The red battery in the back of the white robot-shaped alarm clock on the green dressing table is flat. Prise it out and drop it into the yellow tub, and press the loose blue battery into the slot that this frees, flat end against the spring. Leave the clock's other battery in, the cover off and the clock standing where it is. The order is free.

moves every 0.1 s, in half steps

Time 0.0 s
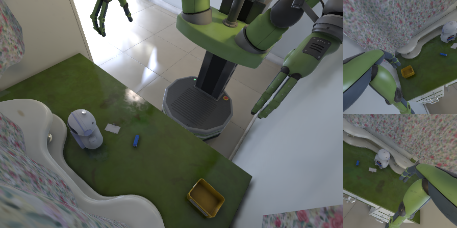C555 R456591411500600500439500420118t515472641i523610644m506610644e494483509 L569576323500600500561500579118t515527641i523390644m506390644e644482407

R501498502 L501498502
R501502502 L501502502
R499514502e500516500 L499512502e498516499
R499530502e500532500 L499530502e498532499
R499546502e499546498 L499546502e499546498
R501556502e498548493 L502556501e499548496
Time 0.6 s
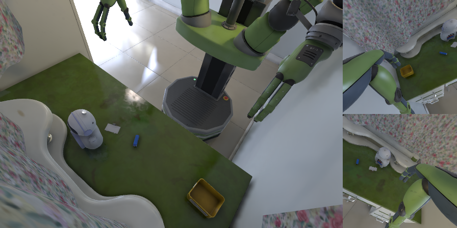C555 R456596411500600500439500420118t515472641i523610644m506610644e493487508 L568581323500600500561500579118t515527641i523390644m506390644e644487407

R501556502e498548493 L502556501e497548495
R502550501e499548496 L501550502e499548498
R502544501e500548500 L501544504e500548500
R501546502e500548500 L501544502e500548500
R501544502e500548500 L501544502e500548500
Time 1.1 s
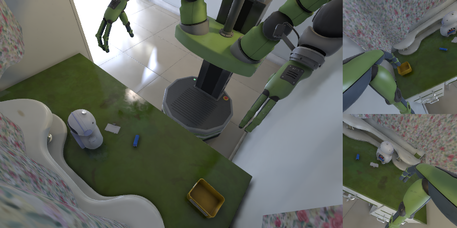C555 R456609411500600500439500420118t515472641i523610644m506610644e493499508 L569594323500600500561500579118t515527641i523390644m506390644e644498407

R501544502e500548500 L501544502e500548500
R502546501e500548500 L501546502e500548500
R502546501e500548500 L499546502e498548499
R499538502e501548504 L499538502e499548502
R499524502e502538507 L499522502e503538503
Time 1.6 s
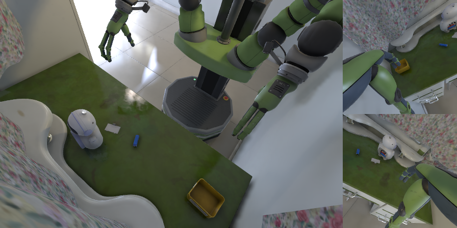C555 R456620411500600500439500420118t515472641i523610644m506610644e493510508 L568605323500600500561500579118t515527641i523390644m506390644e643510407

hold
L502500501
R501498502
hold
hold
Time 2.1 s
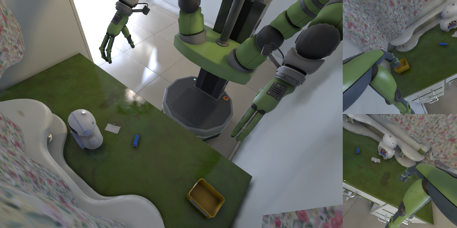C555 R457621411500600500439500420118t515472641i523610644m506610644e494513509 L568606323500600500561500579118t515527641i523390644m506390644e644512407

hold
Li499500500m500506500
Li496500500m499529495
Li494500500m499565470
Li494500500m500563450
Li496500500m501540451
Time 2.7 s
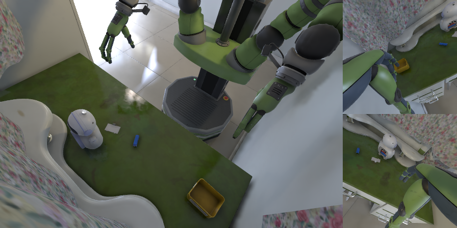C555 R456621411500600500439500420118t515472641i523610644m506610644e494513509 L568606323500600500561500579091t515528641i517390644m505453615e644512407

Lm501514468
Lm501504486
Lm500501493
L498500501t500498501i500502500
L470516504497494497500t500493502i500508500m500500499
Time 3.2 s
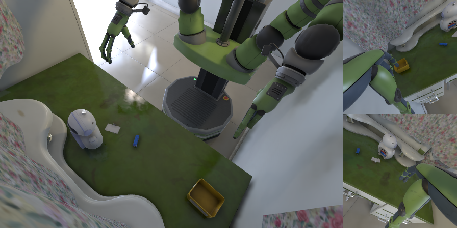C555 R457621411500600500439500420118t515472641i523610644m506610644e494513509 L568606323500600500561500580083t515527641i515391644m506466581e644512407

L436536505494488492500t500489502i500512500
L409550508493484490500t500490502i500512500
L398552507491482489500t500492503i500512500
L394550508491482489500t500490500i500512500
L392546507490482491500t500492499i500512500
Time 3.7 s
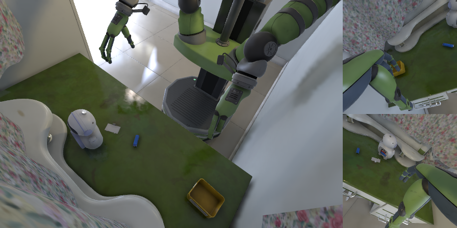C555 R456621411500600500439500420118t515472641i523610644m506610644e494513509 L547618324509599495550500587056t515510645i515411644m506466581e626515398

L386540508490484491500i500510500
L384538507492484492500t500495500i500505500
L381536509492484492500t500493499i500503500
L381534509492484492500t500491499
L381534511490484491500t500494501
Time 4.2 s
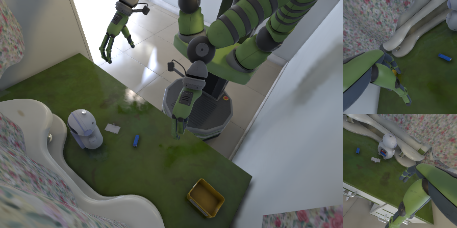C555 R456621411500600500439500420118t515472641i523610644m506610644e494513509 L519627325518598490538502593045t515502644i516419644m506466581e598523392

L379534508492484492500t500495502i500509499m500500499
L381536509492484492500t500499500i499500500m500501500
L381536509492486492500t500499499i500498500
R502498501 L381536509492486492500t500500499
L382534507492486492500
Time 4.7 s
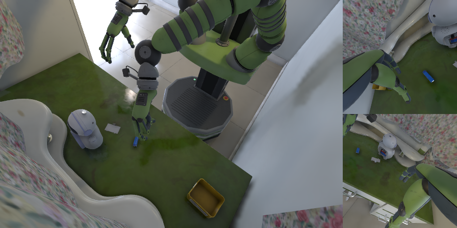C555 R456621411500600500439500420118t515472641i523610644m506610644e494513509 L491635327527596488526505596041t516499645i515419644m506467581e568540393

L390538507492486492500
L403542506492486492500
L443554503
L486566498496496499500
L512552495
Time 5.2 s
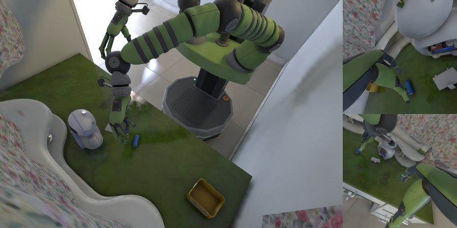C555 R456621411500600500439500420118t515472641i523610644m506610644e494513509 L476648328533593486518508598041t516499645i515419644m506467581e548564396

L511528497
L504506499500500500500
hold
hold
L511512497
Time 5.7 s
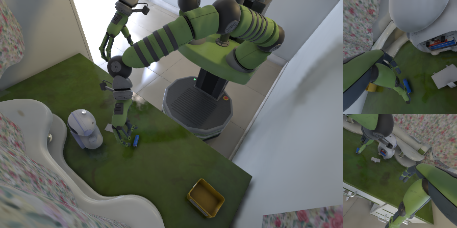C555 R456621411500600500439500420118t515472641i523610644m506610644e494513509 L477650327533593486519508598041t516499645i515419644m506467581e548565395

L519528493
L521534493
L514526496
L508514500
hold
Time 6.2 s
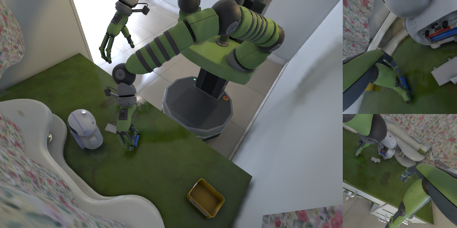C555 R456621411500600500439500420118t515472641i523610644m506610644e494513509 L480656326533593486518508598041t516499645i515419644m506467581e548566394

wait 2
L502498501
hold
L502496501
hold
L504496501
hold
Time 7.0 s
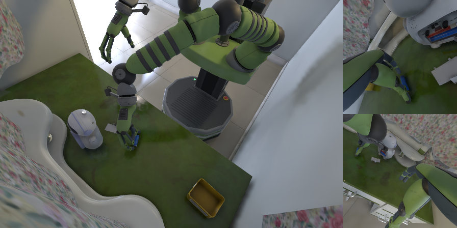C555 R456621411500600500439500420118t515472641i523610644m506610644e494513509 L480656326533593486519508598041t516499645i515419644m506467581e548565394

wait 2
Lt499494501i499505500
Lt499489501i499511500
Lt499488501i500512500
Lt499488501i500512500
Lt499499500i500501500
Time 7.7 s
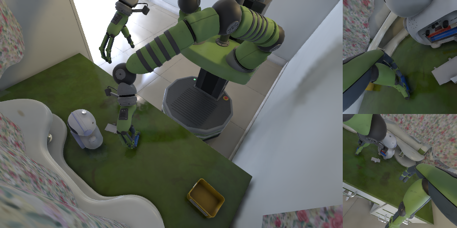C555 R456621411500600500439500420118t515472641i523610644m506610644e494513509 L480656326533593486519508598028t516490646i515429644m506466581e548565394

Lt499496501i501504499m500501499
Lt499495501i501505498m501500496
L502500501t500493501i501506499
Lm501500496
Lt499494501i500505499m500500496
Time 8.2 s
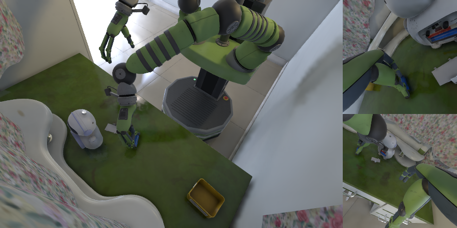C555 R456621411500600500439500420118t515472641i523610644m506610644e494513509 L480656326533593486519509598025t516489647i515432644m507465579e548565394

Lt499492500i501507498m500500496
Lt499491501i501508498m500500496
Li501509498m500500496
L502500501t499489501i501511497m500500496
L502490501m500500496
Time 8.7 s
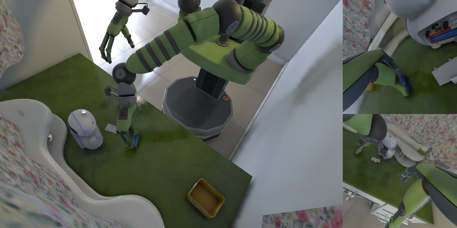C555 R456621411500600500439500420118t515472641i523610644m506610644e494513509 L480656326533593486518509598025t516488647i515432643m506464574e548565394

L502480501
L502470501501502502500m501500496
L502468501
hold
L502488501m500500496
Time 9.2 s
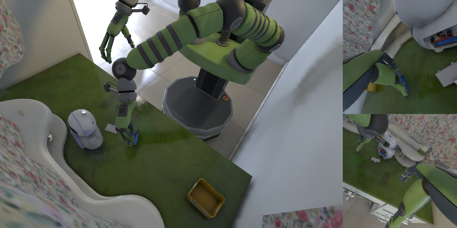C555 R456621411500600500439500420118t515472641i523610644m506610644e494513509 L480651326532594486519508598025t515488646i515432643m507464571e550562394

hold
hold
Lt500489501m500500497
L504498501500502500500
L504500501500516500500
L504500499500530500500
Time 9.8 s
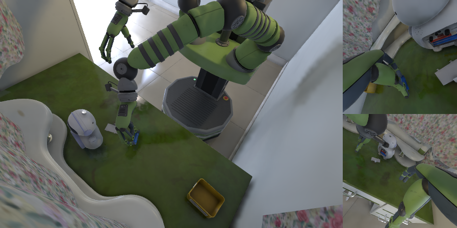C555 R456621411500600500439500420118t515472641i523610644m506610644e494513509 L480651326531594484525508596025t515488646i515432643m506464568e551561394

L506498500498540499500
L506498502500544500500
L506498502499544502500
L506500500499544502500e536466483
L506500500500544500500
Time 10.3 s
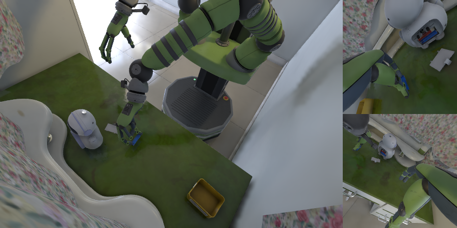C555 R456621411500600500439500421118t515472641i523610644m506610644e494512509 L480651325524593473557509582025t515488646i515432643m506464568e558551393

L504500501500544500500
L506498500500544500500
L506498500501544502500
L506498500502544501500
L506498500500544500500
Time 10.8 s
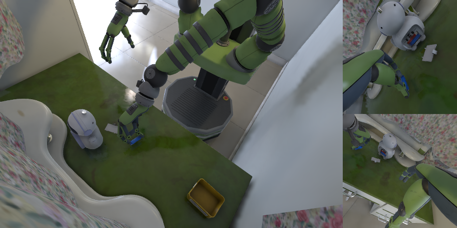C555 R456621411500600500439500420118t515472641i523610644m506610644e494512509 L481651325513594467582508556025t515488646i515432643m506464568e566545389

L506500500500542500500
L507500498499542502500
L507500498501544502500
L507500498502544501500
L507500498500540500500e539510457
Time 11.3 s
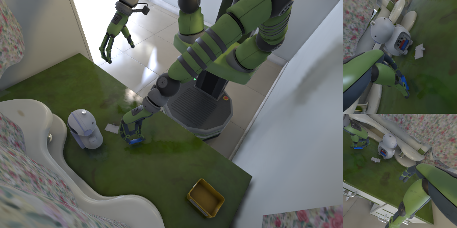C555 R456621411500600500439500420118t515472641i523610644m506610644e494512509 L481652324501594465597508524025t515488646i515432643m506464568e573543384

L506502500500536500500e562526428
L506502500500536500500
L507498498502538501500
L507498498499540502500
L509498496499540502500
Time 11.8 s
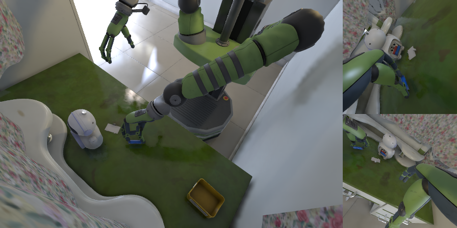C555 R456621411500600500439500420118t515472641i523610644m506610644e494512509 L481652324490593466599509494025t515488646i515432643m506464568e591554364

L507498498500542500500
L505498495500544500500
L505498497502546501500
L505498497501546502500
L505498497499546502500
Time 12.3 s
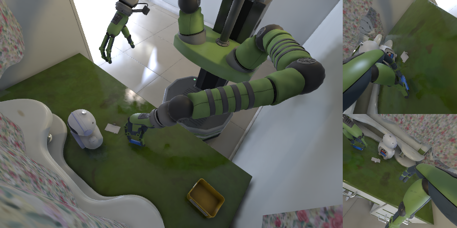C555 R456621411500600500439500420118t515472641i523610644m506610644e494512509 L482652323479594472591509460025t515488646i515432643m506464568e605579348

L503500497499546502500
L502500499499544502500
L503500497500544500500
L503498497498544499500
L503500497498544499500
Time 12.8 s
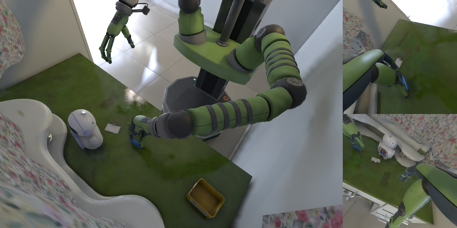C555 R456621411500600500439500420118t515472641i523610644m506610644e494512509 L482653322470593481571509430025t515488646i515432643m506464568e604595346

L503500497500544500500
L503500497500544500500
L503500497500542500500t501489501
L502506499498534499500
L502510499498524499500
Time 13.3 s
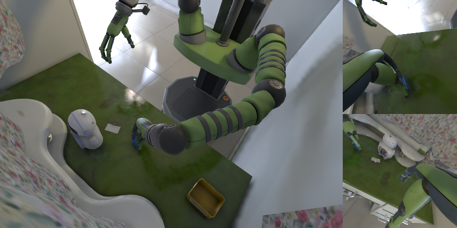C555 R456621411500600500439500420118t515472641i523610644m506610644e494512509 L482654322465593492544509411025t516488646i515432643m506464567e592602349

L502518501
L500518500
hold
L502504501500500500500
hold
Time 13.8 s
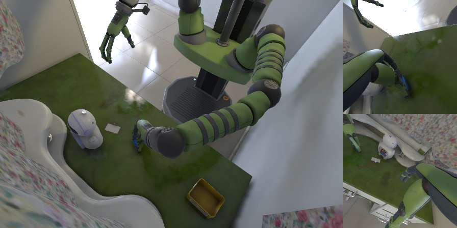C555 R456621411500600500439500420118t515472641i523610644m506610644e494512509 L482656322464593493541509409025t516488646i515432643m506464567e590603350

hold
L501498502
hold
hold
hold
L500502500t500492501i501508498
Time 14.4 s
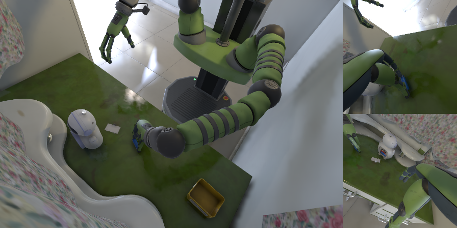C555 R456621411500600500439500420118t515472641i523610644m506610644e494512509 L482656322465593493541509409025t516488646i515432643m506464567e590603350

L500504500t500497500i500503499
L500506500t500501500i500499500m500500499
L500506500499500498500t500502500i500499500m500500499
Lt500503500i500498500m500501500
Lt500503500i500497501m500500501
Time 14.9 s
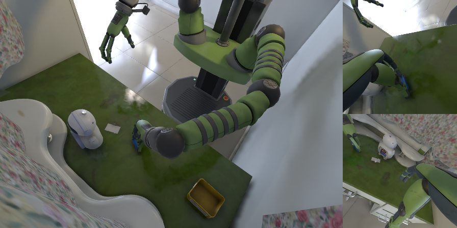C555 R456621411500600500439500420118t515472641i523610644m506610644e494512509 L482656322465593493541509409028t516490646i515431643m506464567e589603350

L502492501t500505499i500493501m500501502
L500476500t499510498i500485501m500501506
L499454502i501486500m500500506
L501442502i500494500m500499506
L501456502m500501507
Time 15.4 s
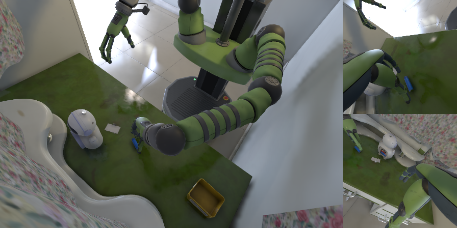C555 R456621411500600500439500420118t515472641i523610644m506610644e494512509 L482650322466594493541508409044t516499645i515415644m506464574e589599350

L501478502i500502500
Lm500502504
hold
Lm500500502
R495496480494502498500t500501500i500499500 L494498507495494503500t500506499i500495500
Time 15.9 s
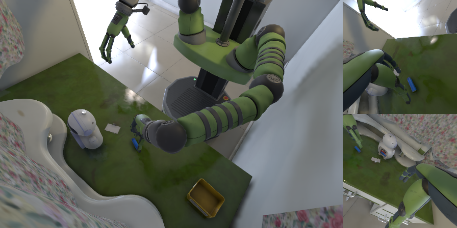C555 R456621411500600500439500421118t515472641i523610644m506610644e494512509 L482647322466594493542508409043t516500645i515417644m506466580e588598350

R485490442487506494500t500512504i500492501m500496500 L481496517488482507500t500508498i500493500
R476486408479510492500t500501501i500498500m500498500 L469496529481472509500
R471486394477512492500t500499500m500498500 L466496534478466513500
R471486394475510491500 L463496535477466514500
R471484394476510489500 L464496534479466515500e525456499
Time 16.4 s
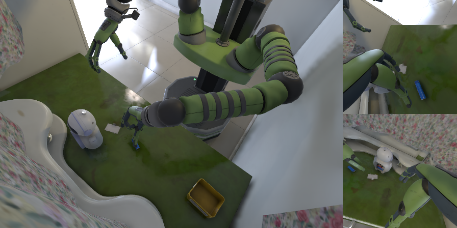C555 R451618388506598484433492426118t515474642i523608644m506608644e490516497 L474647327463588469562499421053t516506644i515410644m506466581e598591347

R471484394474512491500 L464496534479468515500e509448507
R470484392474512491500 L466496532479472515500
R472486393474512491500 L469496531479478517500
R471484394475512491500 L472498527478484519500
R474486406477510492500 L477498523481492517500
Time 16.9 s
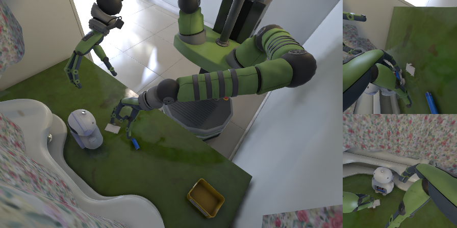C555 R444615361512593464425484435118t515475642i523608644m506608644e486523480 L466646332460575448576496435053t516506644i515410644m506466581e597575352

R480488424481508495500 L485498517486498515500
R484490439485506496500 L492498508488500513500e481460522
R488490445487506496500 L494500507490500514500e481464522
R484490439485506494500 L494504515490508514500e498502499
R479490426483508493500 L495506519487514515500
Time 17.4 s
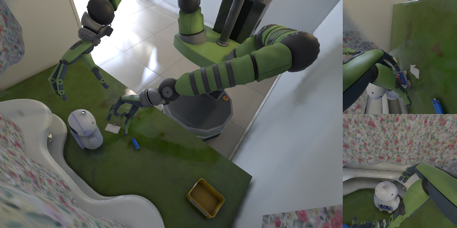C555 R440612345514587452421481441118t515475642i523608644m506608644e485529469 L463646335450565443575498433053t516507644i515410644m506466581e594565357

R478492423483508493500 L497506510484516519500
R490494447488506497500 L498500501481520524500
L497500503478524527500
L496502505476526527500
L496504505479524523500
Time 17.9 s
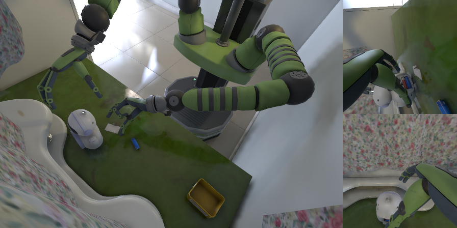C555 R437612336514583446419479445118t515475642i523608644m506608644e485534461 L461646336430544444562500421053t516507644i515410644m506466581e605589346

R501498502498500499500 L497502503487516515500
hold
hold
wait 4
R501496504 L499498504
hold
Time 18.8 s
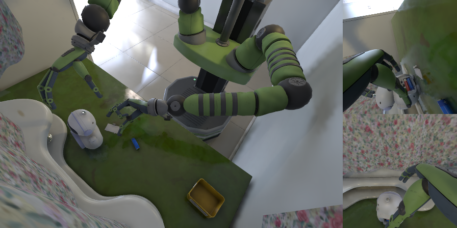C555 R437612336515583446419479445118t515475642i523608644m506608644e486534461 L460646336425539447558500419053t516507644i515410644m506466581e607594345

hold
L501498502
hold
Rt500502501i500499500m500499500
R505516491t500506501i500495500m500495500 L500500500
R507544475 L497502497
R512560464t500505500i500495500m500495500 L493502496
